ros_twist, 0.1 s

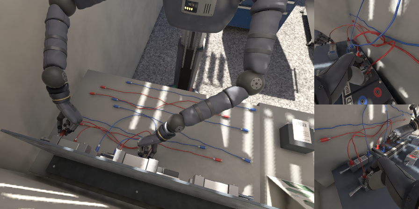R 638 -410 194, 74 -35 -57, -5 82 -56, 2, tips 16 35 124, 16 57 126, 7 46 63, -10 43 56, -22 42 51. L 641 -87 69, 79 1 -62, 10 98 14, 0, tips 16 -37 123, 19 -59 125, 7 -45 63, -10 -43 56, -22 -42 51. Base. Camera 780 11 848, -46 -13 -88, -24 97 -1

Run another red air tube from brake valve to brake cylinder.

right_twist: {linear: {x: 0.017, y: -0.004, z: -0.001}, angular: {x: 0.00, y: 0.00, z: 0.00}}
right_gripper: {position: 0.000}
right_thumb: {thumb_x: -0.008, thumb_y: 0.013, thumb_z: -0.011}
right_index: {index_x: 0.000, index_y: -0.010, index_z: -0.020}
right_middle: {middle_x: 0.000, middle_y: 0.000, middle_z: 0.000}
right_ring: {ring_x: 0.000, ring_y: 0.000, ring_z: 0.000}
right_little: {little_x: 0.000, little_y: 0.000, little_z: 0.000}
left_twist: {linear: {x: 0.021, y: -0.003, z: 0.007}, angular: {x: -0.01, y: -0.04, z: 0.08}}
left_gripper: {position: 0.000}
left_thumb: {thumb_x: -0.002, thumb_y: -0.025, thumb_z: -0.022}
left_index: {index_x: 0.002, index_y: 0.030, index_z: -0.019}
left_middle: {middle_x: 0.000, middle_y: 0.000, middle_z: 0.000}
left_ring: {ring_x: 0.000, ring_y: 0.000, ring_z: 0.000}
left_little: {little_x: 0.000, little_y: 0.000, little_z: 0.000}
cmd_vel: {linear: {x: 0.000, y: 0.000}, angular: {z: 0.00}}
